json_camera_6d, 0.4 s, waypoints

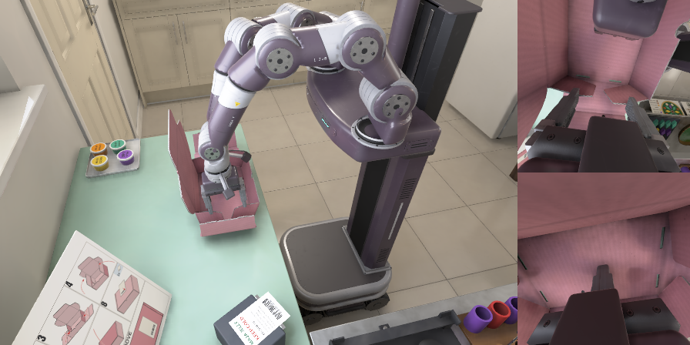R -120 52 1151, 3 73 68, -20 -66 72, 0. L -91 93 996, 10 72 69, 98 -20 6, 87. Base. Camera 833, -3 -73 -68
{"right": {"position": [-0.120, 0.052, 1.151], "rotation": [-0.980, 0.159, -0.123, -0.198, -0.660, 0.724], "gripper": 0.000}, "left": {"position": [-0.091, 0.093, 0.996], "rotation": [-0.180, -0.667, 0.723, 0.978, -0.197, 0.062], "gripper": 0.087}, "base": [0.000, 0.000, 0.000]}

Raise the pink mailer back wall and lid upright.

{"right": {"position": [-0.120, 0.055, 1.154], "rotation": [-0.980, 0.157, -0.125, -0.198, -0.660, 0.725], "gripper": 0.000}, "left": {"position": [-0.095, 0.100, 1.005], "rotation": [-0.181, -0.667, 0.723, 0.982, -0.164, 0.095], "gripper": 0.070}, "base": [0.000, 0.000, 0.000]}
